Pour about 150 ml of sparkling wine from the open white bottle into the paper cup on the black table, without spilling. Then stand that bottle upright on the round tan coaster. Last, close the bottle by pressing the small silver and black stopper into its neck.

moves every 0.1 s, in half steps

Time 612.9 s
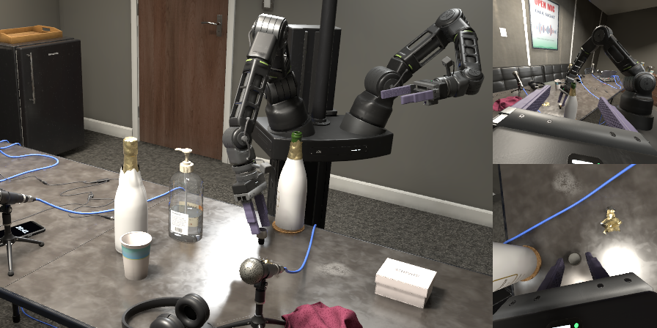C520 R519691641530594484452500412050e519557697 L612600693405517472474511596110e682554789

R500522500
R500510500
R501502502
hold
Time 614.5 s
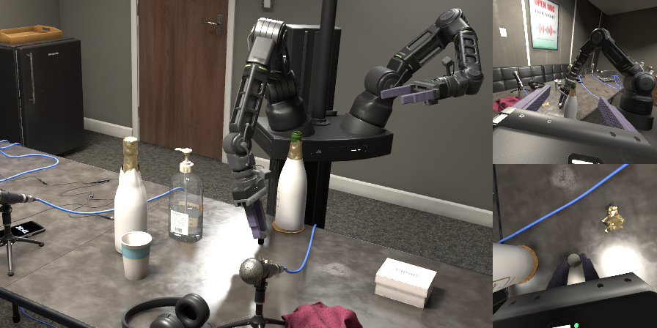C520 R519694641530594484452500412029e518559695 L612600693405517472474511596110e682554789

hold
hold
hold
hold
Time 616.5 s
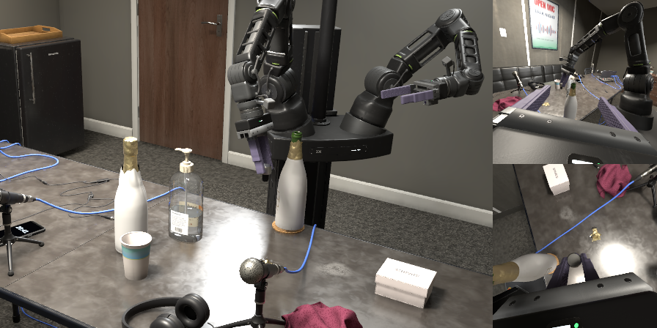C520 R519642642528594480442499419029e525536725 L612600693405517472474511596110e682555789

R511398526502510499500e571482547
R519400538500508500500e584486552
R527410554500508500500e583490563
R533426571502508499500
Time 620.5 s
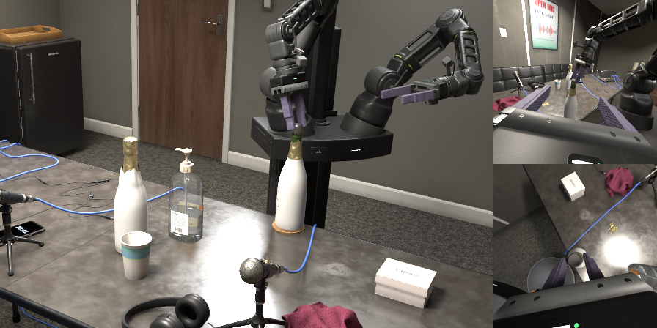C520 R542620671524594476430500429040e562537761 L612600693405517472474511596110e682555789

R505470493
R504482494
R501492497
R500496500
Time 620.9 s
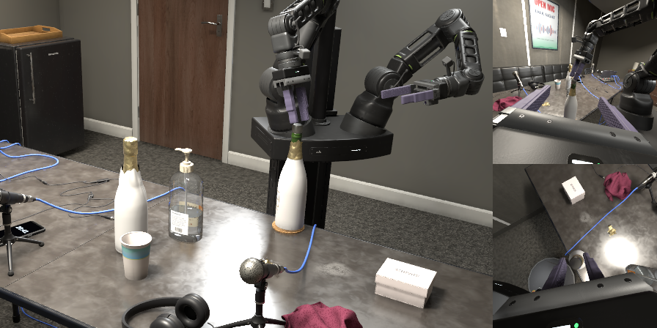C520 R543615670524594476430499428040e563538761 L612600693405517472474511596110e682555789

hold
R498500501500500500461
hold
hold
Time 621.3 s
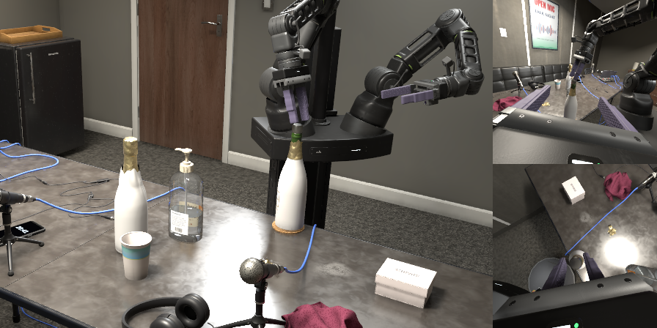C520 R543616670524594476430500428040e563538761 L612600693405517472474511596110e682555789

hold
hold
hold
hold
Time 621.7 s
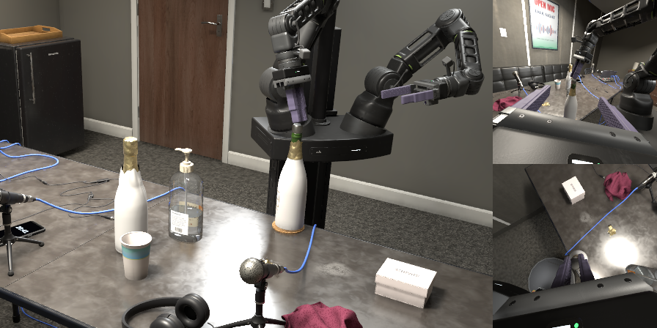C520 R543616670524594476430500428014e563538761 L612600693405517472474511596110e682555789

hold
hold
hold
hold
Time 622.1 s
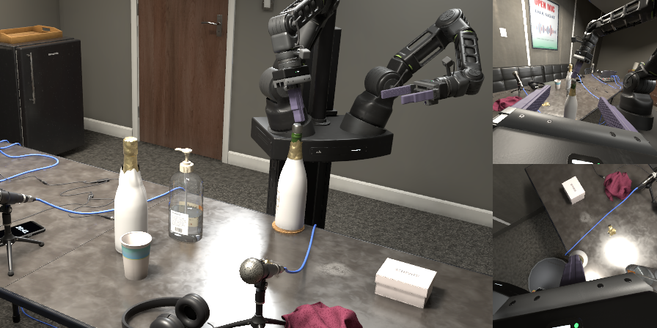C520 R543616670524594476430500428000e563538761 L612600693405517472474511596110e682555789

hold
hold
hold
hold
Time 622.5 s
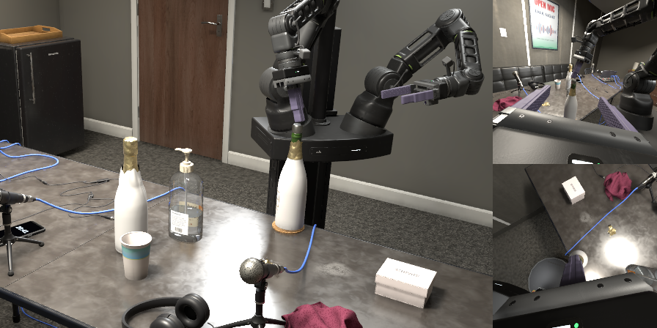C520 R543616670524594476430500428000e563538761 L612600693405517472474511596110e682555789

R496500502
hold
hold
hold
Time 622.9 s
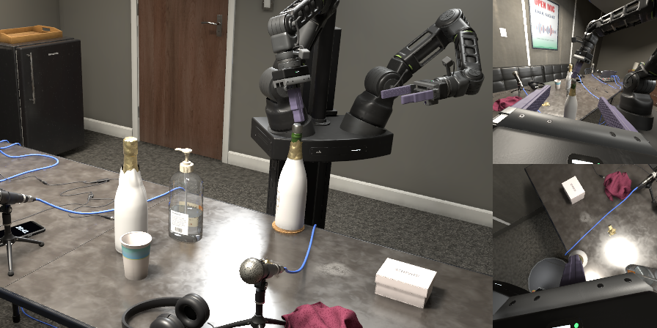C520 R543616670524594476430500428000e563538761 L612600693405517472474511596110e682555789

R498508501
R498516501
R498516501
R497518504
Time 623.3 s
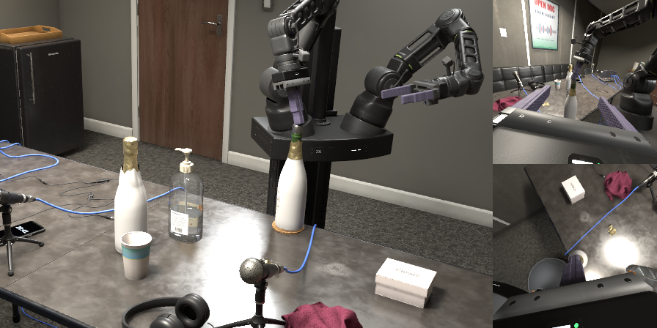C520 R543617670524594476430499428000e563537760 L612600693405517472474511596110e682554789

R498522501
R498526501
R498528501502500499500
R498530501
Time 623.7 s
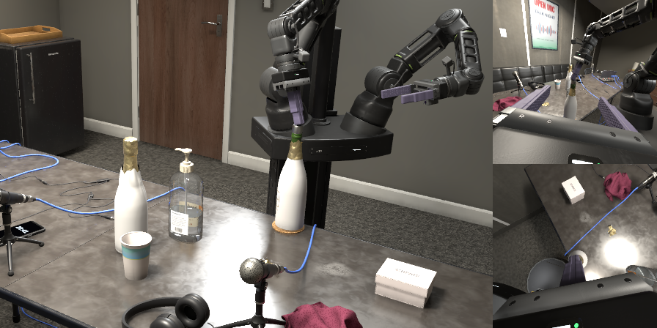C520 R543618670524594475430499428000e562537760 L612600694405517472474511596110e682555789

R498532501
hold
hold
hold
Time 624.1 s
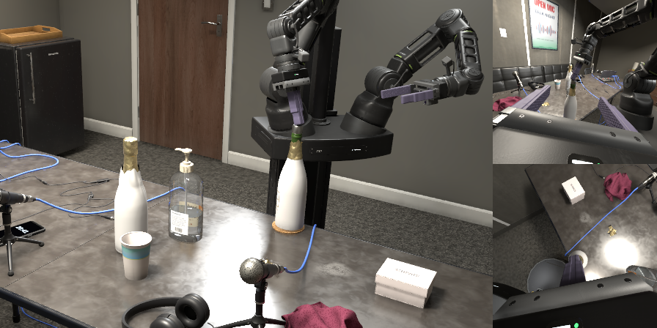C520 R543618670525594475430499428000e562537760 L612600694405517472474511596110e682555789

hold
hold
hold
R498516501
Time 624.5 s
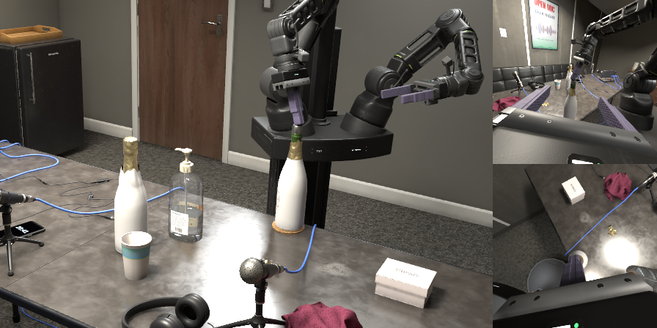C520 R543618670525594475430499428000e562537760 L612600694405517472474511596110e682555789

R498500501503500501540
R498488501502500499540
R497474504500500500540
R491456509498500501540
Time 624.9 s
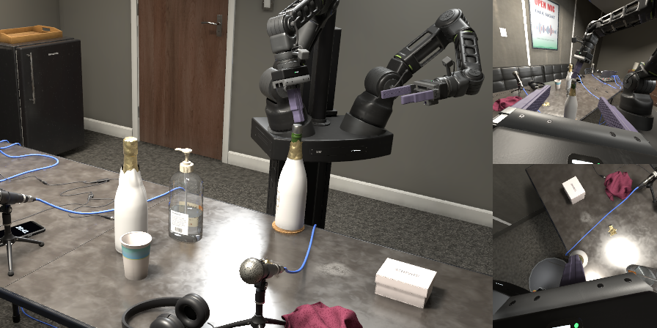C520 R543615670525594476430500428000e563538761 L612600693405517472474511596110e682555789

R487442513500500500540e495498516
R484434517500500500540e474490524
R480438519500500500540e471490523
R483454515500500500539e484496513
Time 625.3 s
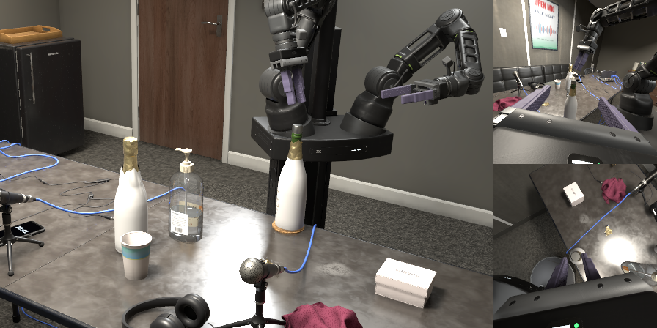C520 R540601673524594475430499428036e560537766 L612600693405517472474511596110e682554789

R489472510
R494486505
hold
R498500501
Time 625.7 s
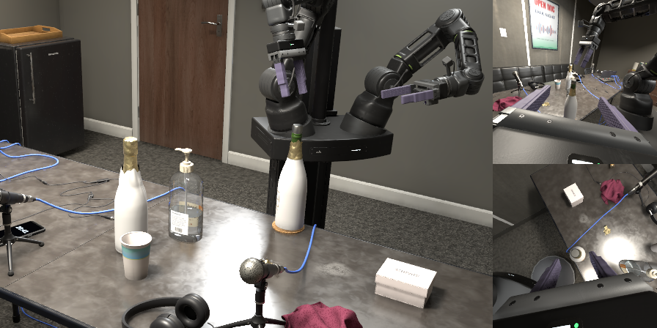C520 R538597674524594475430499428066e559537767 L612600693405517472474511596110e682555789

hold
hold
hold
hold
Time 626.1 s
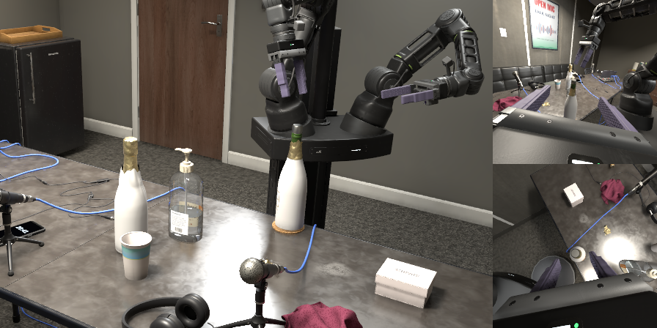C520 R538597674524594476430499428066e559537766 L612600693405517472474511596110e682555789

hold
hold
hold
hold
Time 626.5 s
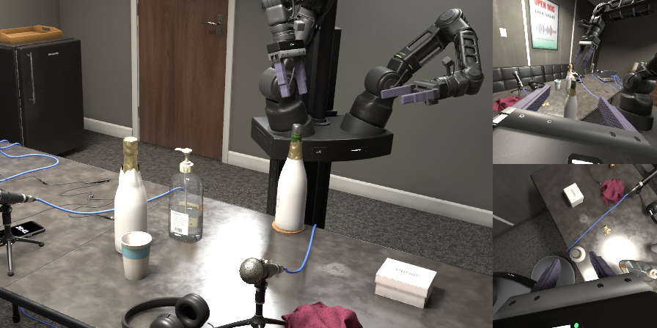C520 R538597674524594476430499428066e559537766 L612600693405517472474511596110e682555789

hold
hold
hold
hold
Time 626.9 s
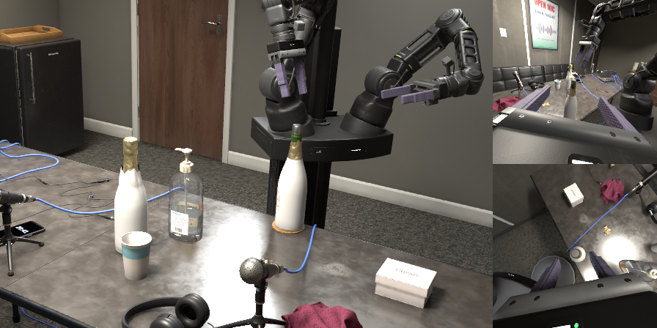C520 R538597674524594476430499428066e559537766 L612600693405517472474511596110e682555789

hold
hold
hold
hold
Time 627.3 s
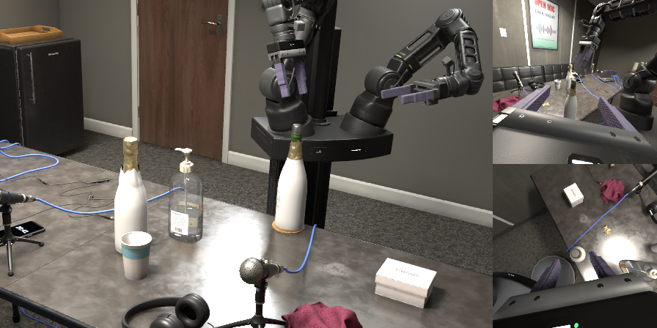C520 R538597674524594476430499428066e559537766 L612600693405517472474511596110e682555789

done
